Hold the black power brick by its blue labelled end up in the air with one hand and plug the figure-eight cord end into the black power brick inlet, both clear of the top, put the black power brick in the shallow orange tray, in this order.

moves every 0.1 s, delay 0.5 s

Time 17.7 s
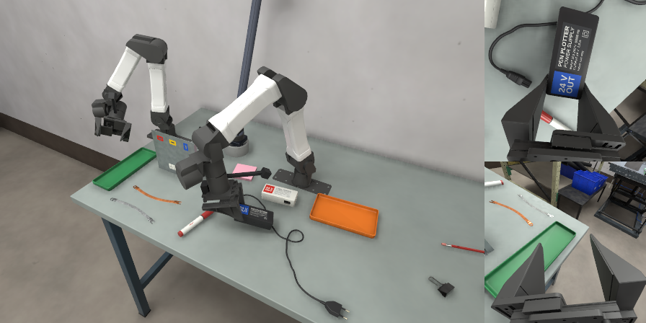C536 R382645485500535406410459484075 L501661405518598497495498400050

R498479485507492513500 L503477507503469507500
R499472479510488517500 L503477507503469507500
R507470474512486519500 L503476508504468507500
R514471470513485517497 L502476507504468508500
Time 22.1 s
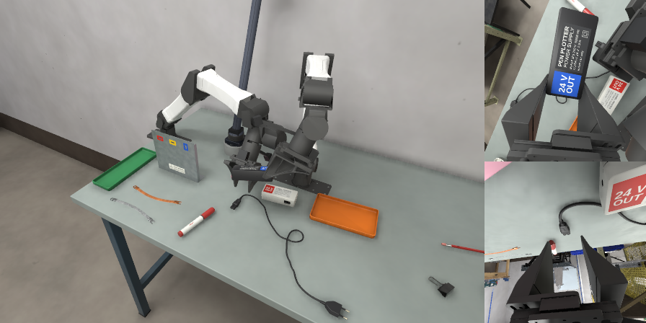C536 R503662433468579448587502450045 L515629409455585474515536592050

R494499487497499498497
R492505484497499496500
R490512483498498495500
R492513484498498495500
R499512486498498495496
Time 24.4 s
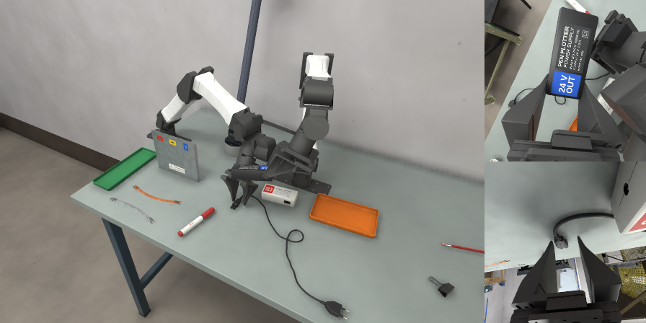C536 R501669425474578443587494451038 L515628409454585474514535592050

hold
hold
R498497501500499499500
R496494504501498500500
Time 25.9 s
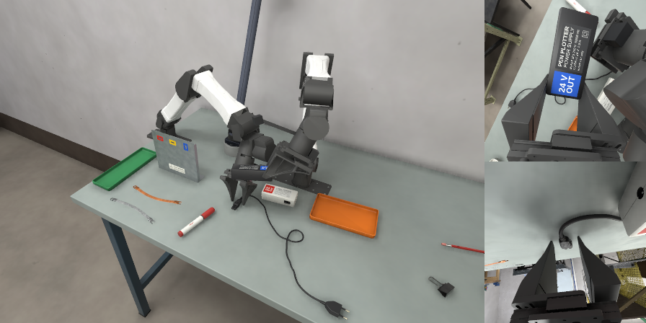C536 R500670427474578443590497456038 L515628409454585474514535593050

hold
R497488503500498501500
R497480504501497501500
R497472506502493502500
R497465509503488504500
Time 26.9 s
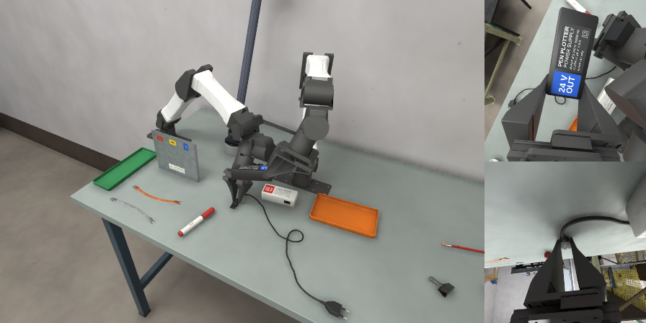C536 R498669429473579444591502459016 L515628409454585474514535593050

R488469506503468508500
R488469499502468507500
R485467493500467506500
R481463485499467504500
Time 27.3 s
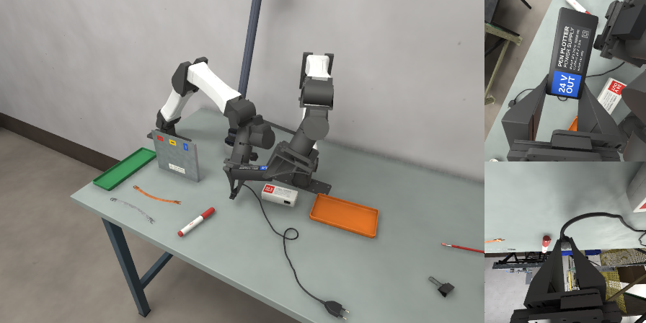C536 R497657430481578441597507477016 L515628409454585474514535593050

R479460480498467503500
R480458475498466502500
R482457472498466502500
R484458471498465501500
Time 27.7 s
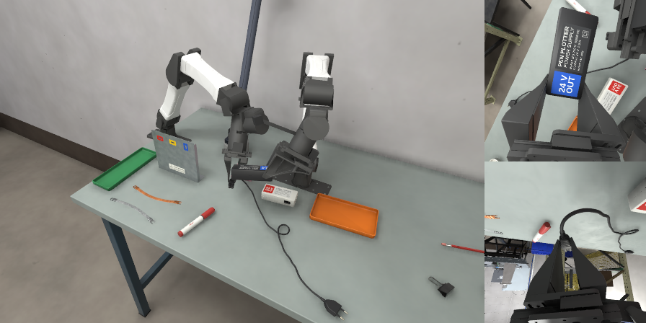C536 R493651432490579440599515504017 L515628409454585474514535593050

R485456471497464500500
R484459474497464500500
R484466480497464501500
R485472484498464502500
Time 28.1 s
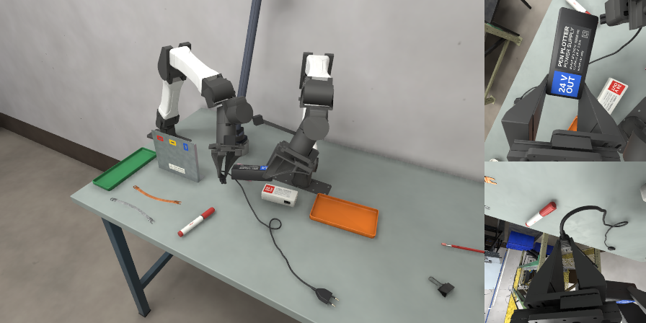C536 R485642426503580439594518529017 L515628409454585474514535593050

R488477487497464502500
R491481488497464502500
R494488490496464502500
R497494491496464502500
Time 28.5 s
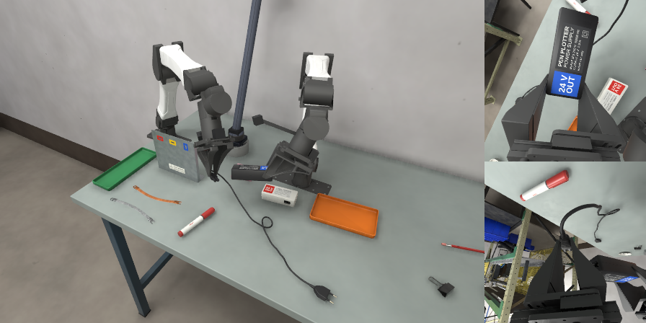C536 R479632416520577440583520552017 L515628409454585474514535593050

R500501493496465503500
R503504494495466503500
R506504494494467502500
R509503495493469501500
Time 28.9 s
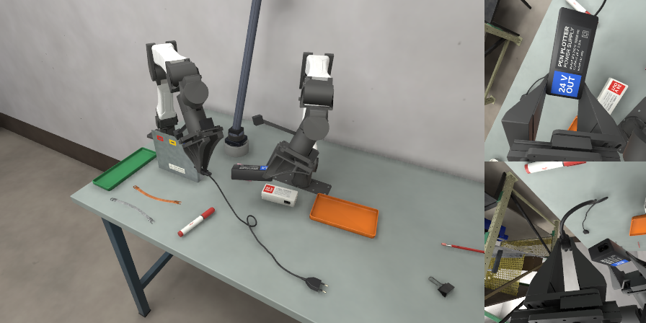C536 R474623411536574443565524572017 L515628409454585474514535593050

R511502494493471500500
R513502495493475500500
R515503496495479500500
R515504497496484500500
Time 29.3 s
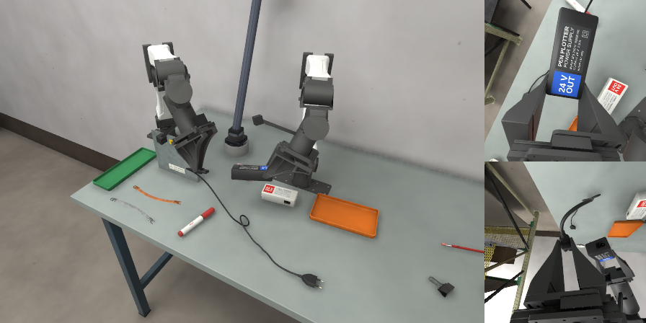C536 R472623408548573451542530586017 L515628409454585474514535593050

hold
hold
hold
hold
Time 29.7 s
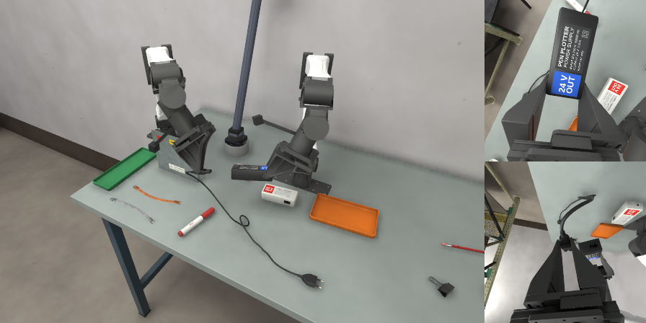C536 R475622407558570458522536591017 L515628409454585474514535593050

R504503507501499502500 L495491498500500503500
R505504515502501503500 L496491497501500501500
R508507519503501505500 L497490497502500500500
R512510522504501507500 L497489497502499499500
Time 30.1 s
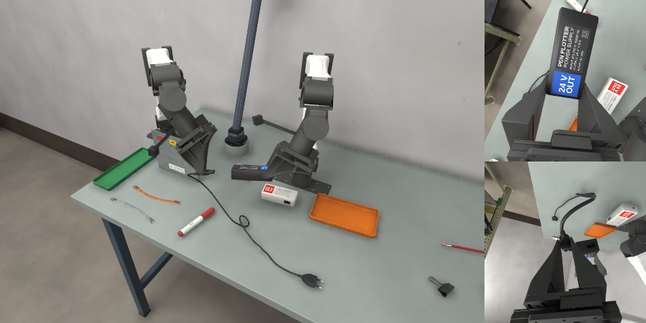C536 R477622406561569461515539591017 L515628409454585474514535593050

R514506518503500507500 L497487497
R514504514502500507500 L497488499500500499500
R513505513503500508500 L498489499501500499500
R512505511504501508500 L498489499501500498500
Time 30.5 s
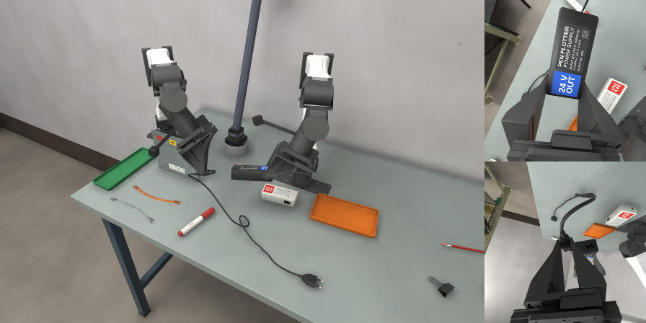C536 R478625409559571463514536592017 L515629409454586477514533593050

R512504507503501507500 L498488499501500498500
R511508505 L498488499
R506511504 L498489499500499499500
hold
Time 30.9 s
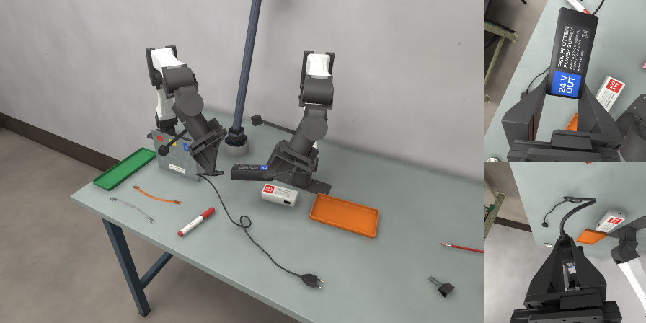C536 R483628413556576466509534593017 L515628409457588478515531594050

hold
hold
hold
R504503502503503499500 L495492498497501502500
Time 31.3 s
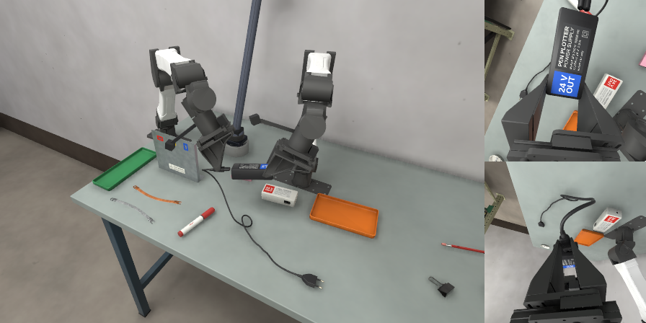C536 R487627415553578467507534594017 L515627409459589480516528595050

R506501505504504498500 L493493500497502502500
R507501506504504497500 L492493501
R508501506504503498500 L492493501
R507501505 L493493499
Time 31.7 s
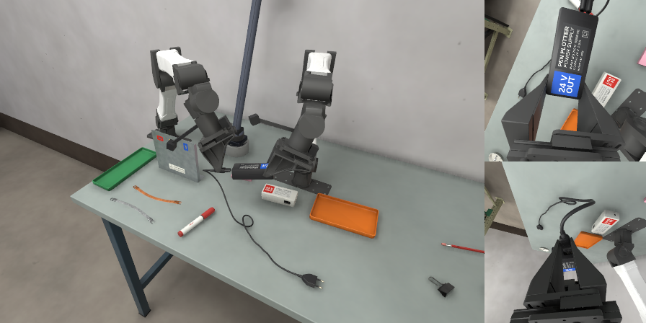C536 R487627416552579468508533594017 L515627410461590481516527595050

R507501504 L493493499497500502500
R510499504501500497500 L492492499497501503500
R514496504500499496500 L489490499498501504500
R520493503499497494500 L487489500498502506500
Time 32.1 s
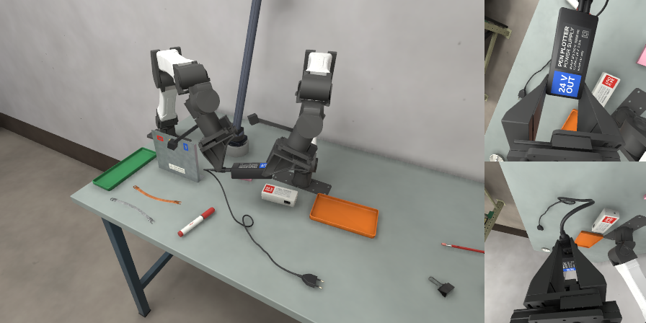C536 R488627417552579468511531594017 L514627411461590482518527595050

R525491503498496492500 L485487501498502507500
R527490503 L485487501498502508500
hold
R527489502497494492500
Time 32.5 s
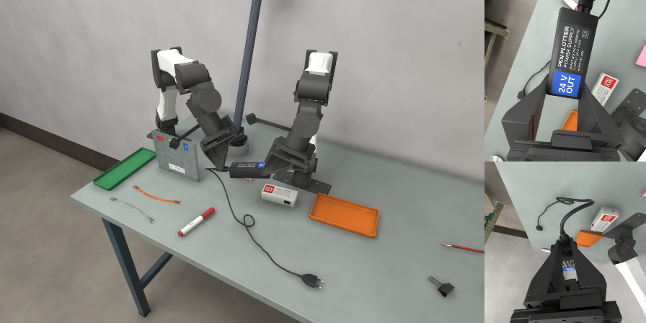C536 R489628417552579469512530595017 L513627411461591483519526595050

hold
hold
R518494505499494495500 L490486495497500507500
R510498508501494497500 L492486492496498507500
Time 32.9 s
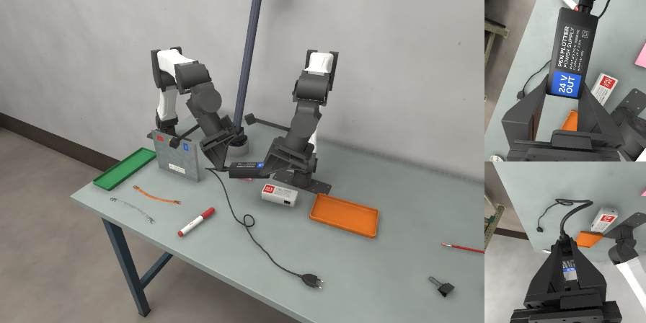C536 R489628418552580469513529595017 L513627412462591483519526595050

R512498509502494496500 L490486492
R516496509502494494500 L487485493497499508500
R520494507501494493500 L486485496497501509500
R523492505500493491500 L485485499498502510500
R528489504498492490500 L483484501499503511500
R531487502497492489500 L481484502499504511500
R531487502497492488500 L481484503
R531487502
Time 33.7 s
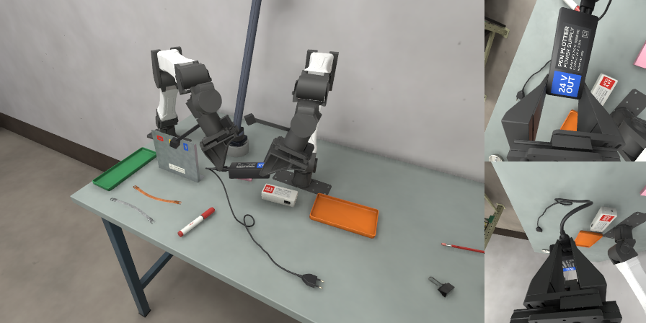C536 R489628418552580469513528595017 L513627411462591483518526595050

hold
L482484502499504511500
hold
R531485500496489488500 L480482502500504513500
R532483499495487486500 L477481503500504514500
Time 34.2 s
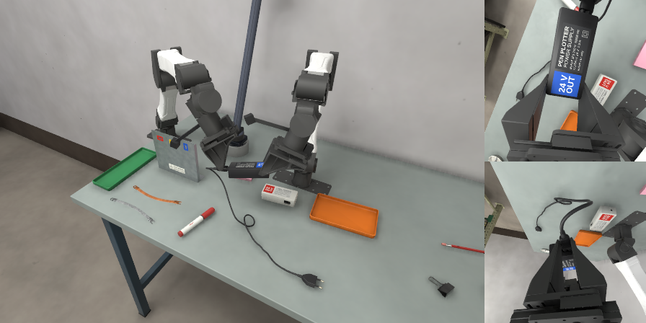C536 R489628418553579470513528595017 L512627412461591483518525595050

R539477497493486482500 L474478504501504516500
R548472496492485479500 L472476505501505518500
R556470498490486480500 L472476505500507518500
R564467499488485480500 L472475505499508519500
R572460498486483477500 L467471508500510522500
R581452498484481472500 L460467512501511526500
R592443500482477468500 L457464515502513529500
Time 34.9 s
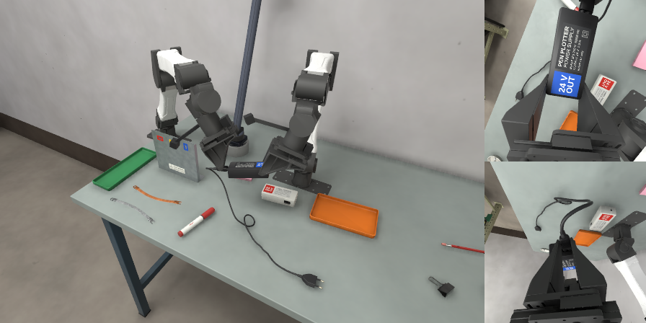C536 R489628418555578470512528595017 L512627412461591484517525595050

R602435504480474465500 L454460517502515531500
R614427510478469462500 L451457520502518534500
R625420516475466458500 L449454523502520536500
R634413521474463455500 L446450525503521539500
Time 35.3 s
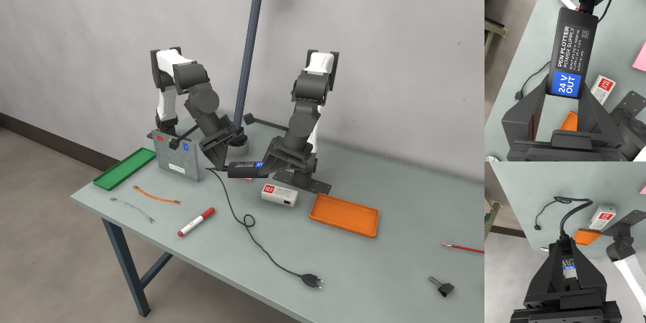C536 R490627418556578470511528595017 L512627412460590484517525595050

R641406525472460452500 L443447527504521541500
R648399530471457449500 L440443529506522544500
R653391535469454446500 L437440531507522546500
R660383541467450443500 L435436534507525549500
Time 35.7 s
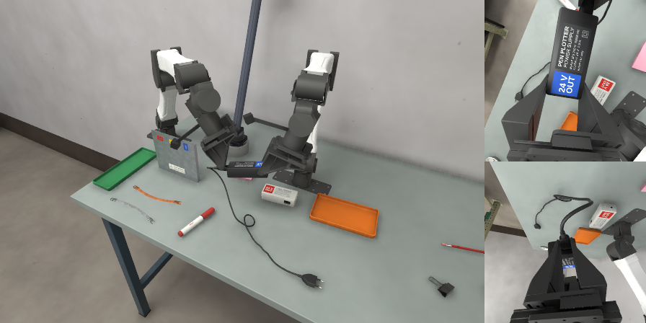C536 R491626418556577470512529595017 L511627412460590484518525595050

R667376546465447440500 L433433536507527551500
R668374547465446440500 L433432537
L433432537507527551500
hold
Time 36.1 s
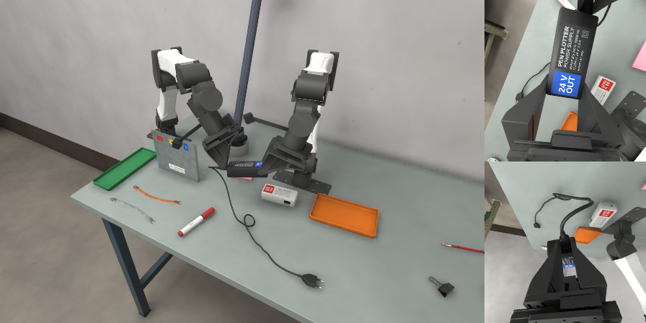C536 R494626418558576469512529595017 L511627413459590485519525595050

L433433536507527551500
hold
R664376546465447441500 L434433536
R655385539467451445500 L437438533506525547500
R644396531470456450500 L441443529505523543500
R631408523473461455500 L446449525504520539500
R619421517476467460500 L451454522503518535500
R606433512479471465500 L455459519502516531500
R592446508482476470500 L460464516501514527500
R577456504484481475500 L465469513501512524500
R562467500487485480500 L471474509500510520500
R547477499490489485500 L476479506499507516500
R532487498493493490500 L483484504499505512500
R517496499496497496500 L489488502498503508500
R500504500499501501500 L495491500497502504500
R483510503502505507500 L500495498497500501500
R469515506505508512500 L505498496496498497500
R466515507505508513500 L505498497
R469513508505508512500 L503497497
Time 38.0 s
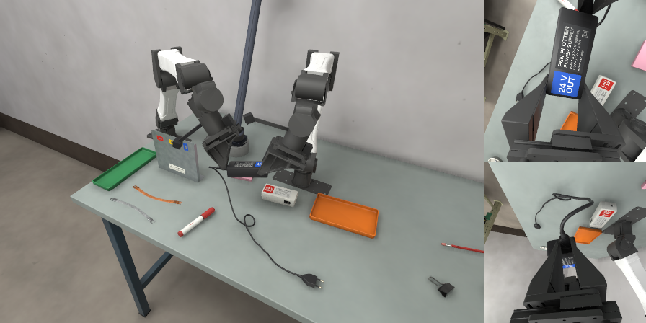C536 R492627418556577469513528595017 L512627412460590484519525595050

R484506507503504507500 L498494499497500502500
R496499505501501502500 L492492501498502506500
R499497505500500501500 L491491501
R499497505
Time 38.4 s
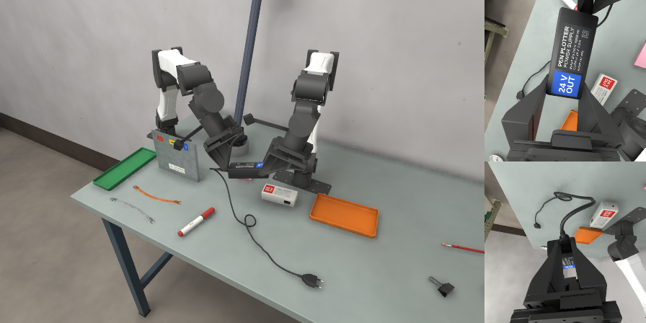C536 R491628418555578469513529595017 L512628412463591483519526595050

hold
hold
R496497503500501502523
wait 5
R497497503
hold
R494494504500500500500
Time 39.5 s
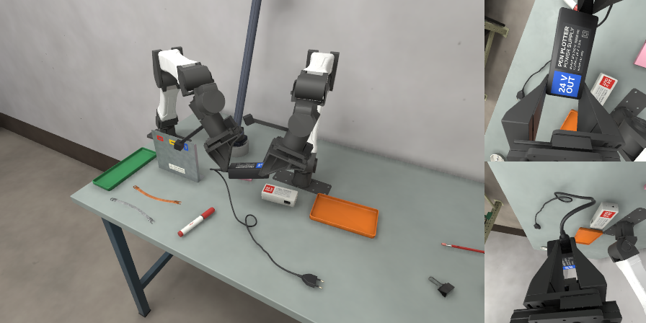C536 R492628418555578469513529595017 L512628412463591483519526595050

R488491507
R477486512501499499500
R465479518
R455471520500498498500 L497491499
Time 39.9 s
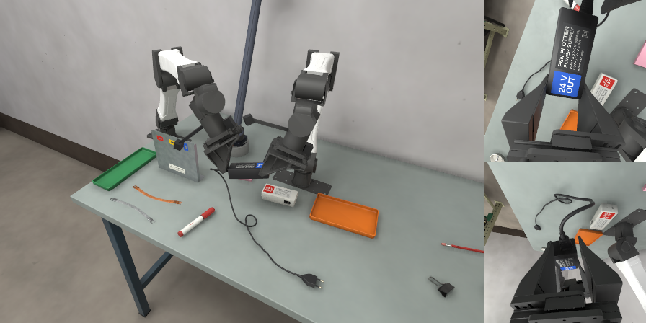C536 R491629418554578469513528595040 L512628412463591483519526595050

R451465520 L504492496499502505500
R456465519 L517496493500503503500
R464471519 L532503490502505501500
R475481518 L545511490504507500500
L554517492506511500500
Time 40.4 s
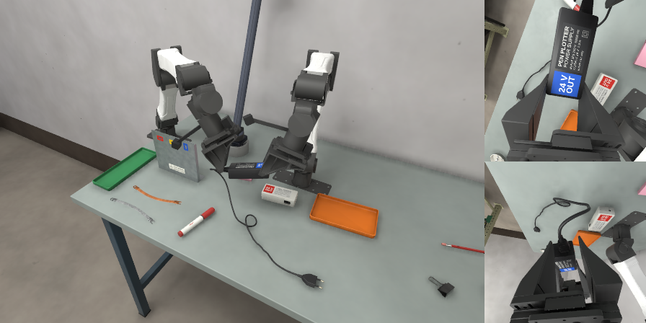C536 R486628420553579470514527595040 L512628412463591483519526595050

R494492512 L559520496506514501500
L561523500507516503500
L561522502506517504500
L561519503505518504500
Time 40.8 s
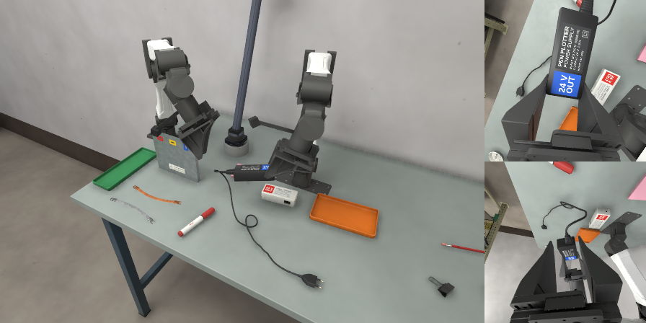C536 R472619423554578467515529594040 L520630408465592484516523596050

L564518502504517502500
L568519502504517501500
L571521504504516501500
R500490505498499498500 L572523507505515501500
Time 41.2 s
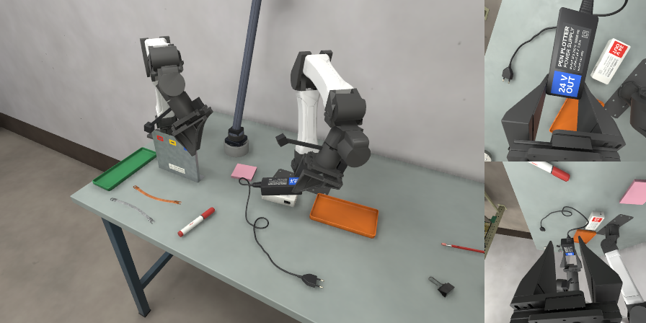C536 R470619425554579470513527595040 L540639405467594496519511598050

L568523510505514502500
L560521511504513502500
L549519511503511503500
L537518510502509503500
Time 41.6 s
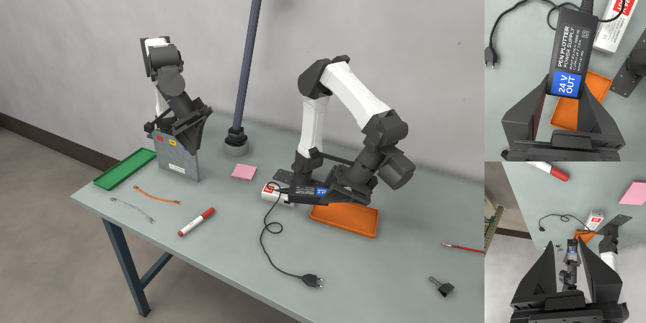C536 R470619425554579471513526596040 L559646404465594505528505596050

R500492505 L525514508
hold
L507503503
L504499502500503501500
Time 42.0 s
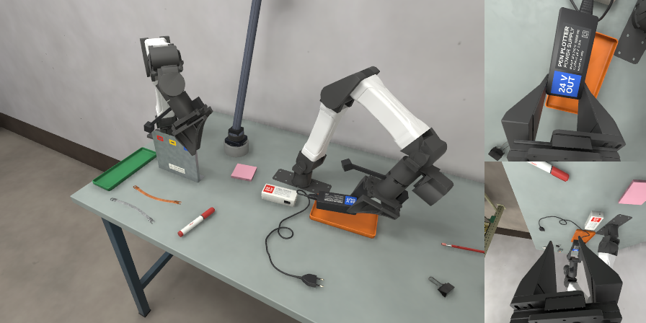C536 R470618425554579470513527595040 L580654404465593512536501593050

hold
L502498501
L504502502501501502500
L507509503503501504500
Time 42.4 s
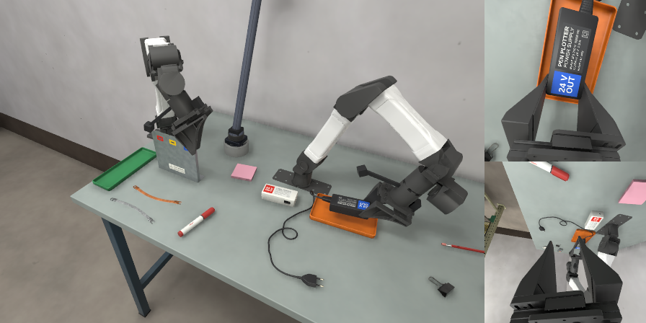C536 R470618425554579470513527595040 L587659406464592515540500591050

L508517505504501506500
L507522507504501508500
L502523508504501508500
L497520510504502507500
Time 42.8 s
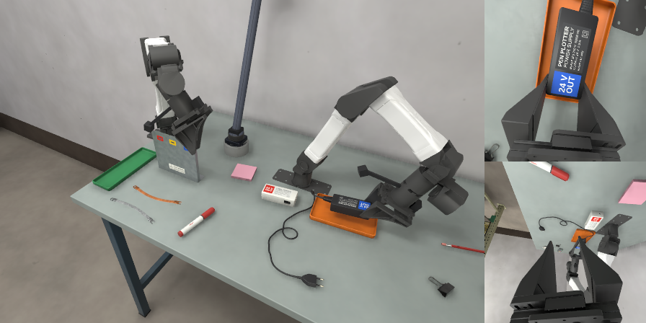C536 R470618425554579470513527595040 L588659406464592515542501591050

L495515509
L496512508
L498509506502501502500
L501508504501501500500
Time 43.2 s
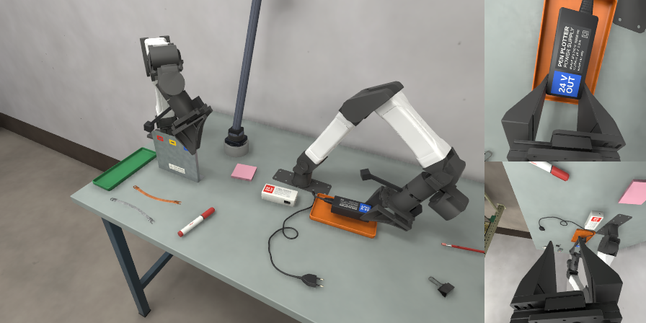C536 R470618425554579470513527595040 L589664407460590518542500591050

L501509503
hold
hold
L501504502500500500513
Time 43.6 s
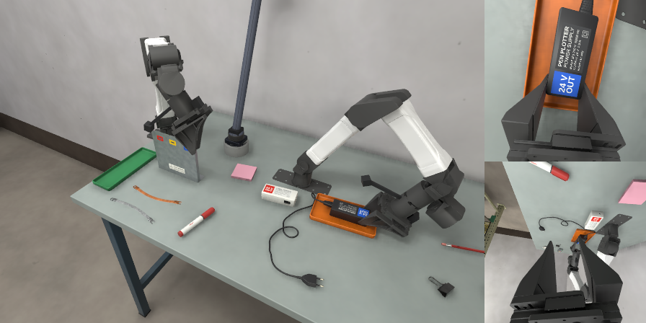C536 R470618425554579470513527595040 L589668408458588520543500590050

L501501500
L501499500
L502497500500500500503
L504485497499499499500
L506470495497498498503
L509455494492496493500
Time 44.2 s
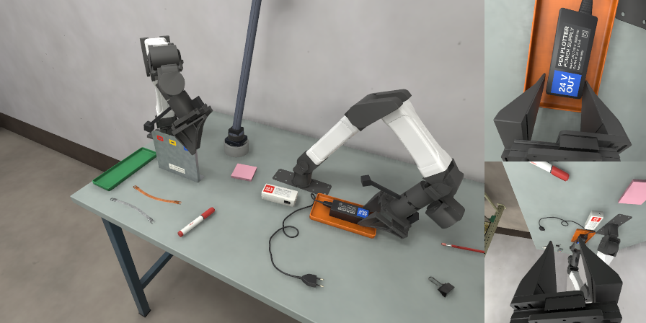C536 R470618425554579470513527595040 L589668408458589520543500590063

L509444494488495489503
L508439496485495486500
L507441496485495486503
L505452495487495488500
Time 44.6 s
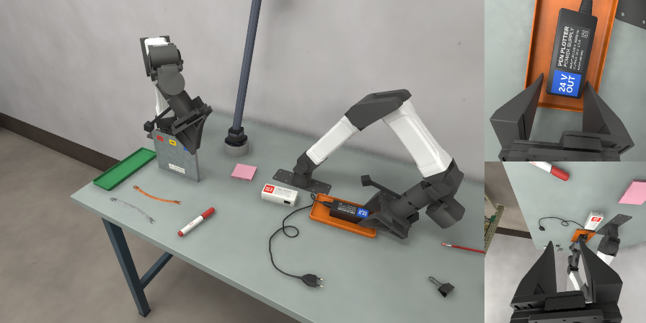C536 R470618425554579470513527595040 L590667407458589519543500590069

L504463495489495491500
L502476496493496494500
hold
L500490498
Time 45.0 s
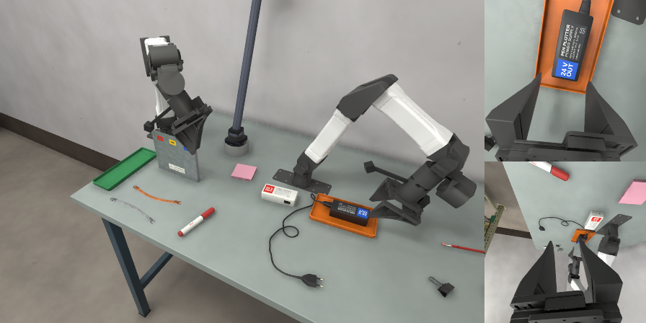C536 R470618425554579470513527595040 L593653405470595507541506591075

hold
hold
hold
hold
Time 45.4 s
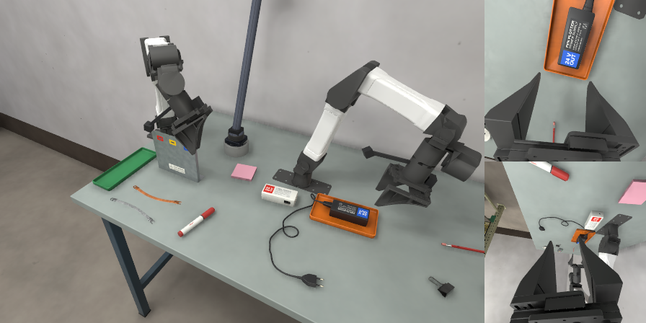C536 R470618425554579470513527595040 L594645405478597499539510591075

hold
hold
hold
hold
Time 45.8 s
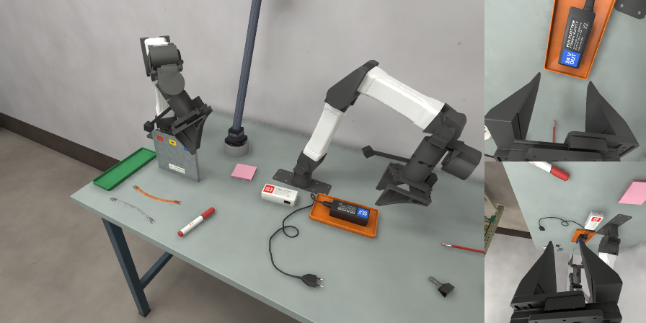C536 R470618425554579470513527595040 L594645405478597499539510591075

hold
hold
hold
hold
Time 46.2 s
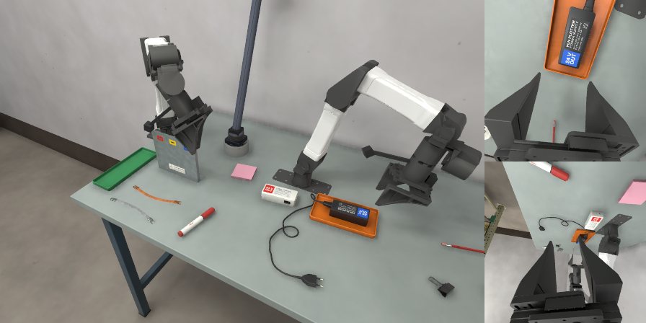C536 R470618425554579470513527595040 L594645405478597499539510591075

done
